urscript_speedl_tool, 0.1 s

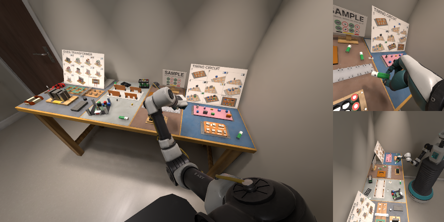R 81 435 515, 2 95 31, 82 -19 54, 6, tips 15 32 125, 16 61 125, 7 45 64, -10 43 56, -22 42 51. Base. Head -30 38. Camera 566, 3 67 74, 100 -4 0

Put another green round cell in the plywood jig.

speedl(in_tool([0.049, -0.048, -0.007, -0.01, -0.61, -0.50]), a=5)
rq_move(255)
set_thumb([0.000, 0.000, 0.000])
set_index([0.000, 0.000, 0.000])
set_middle([0.000, 0.000, 0.000])
set_ring([0.000, 0.000, 0.000])
set_little([0.000, 0.000, 0.000])
set_base([0.000, 0.000, 0.00])
set_head([0.00, 0.00])
